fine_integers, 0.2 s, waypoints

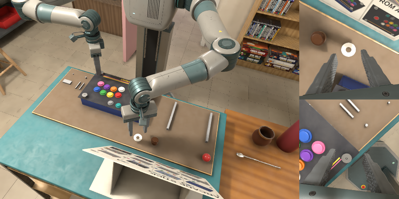R 459 -133 113, 1 1 -100, -80 -59 -1, 60. L 706 185 72, 0 0 -100, 59 -81 0, 52. Base. Camera 1128 319 825, -62 -15 -77, -32 94 8
45897,-13338,11311,-27984,14107,-52,6036,70612,18490,7153,-29859,-9727,-86,5180,0,0,0

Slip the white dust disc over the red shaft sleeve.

45518,-14488,11126,-28057,14161,-2,6036,70639,18543,7126,-29859,-9724,-76,5180,6,16,3
